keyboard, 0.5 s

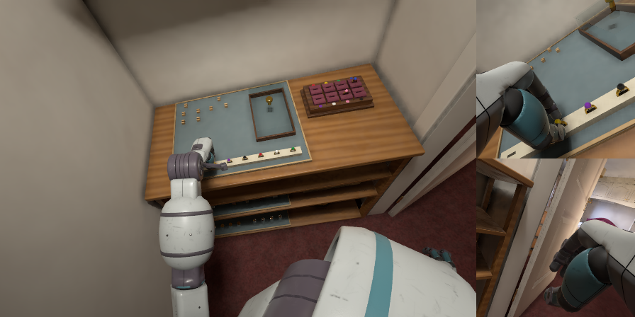R 462 980 150, 18 82 54, 57 -53 62, 30, tips 21 33 154, 30 83 155, 6 83 154. L -234 754 478, -1 99 12, 9 12 -99, 1, tips 22 -41 153, 25 -72 155, 9 -54 92. Base. Camera 1604, -15 83 53, 98 18 0

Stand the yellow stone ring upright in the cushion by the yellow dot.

L> d1 r17 w1 x1 thumb 1 -5 -2 index 0 5 -2 middle 0 0 -5
